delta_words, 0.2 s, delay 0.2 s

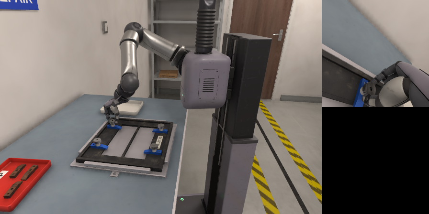R -203 414 818, 1 100 -1, -85 1 53, 11, tips 11 22 104, 13 54 105, 6 36 55, -8 34 49. Base. Camera 458, 0 40 92, 100 0 0

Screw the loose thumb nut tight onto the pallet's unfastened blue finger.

R near 1 cw 59 close 11t504517495i502487496m500500499r500501498 B500500500
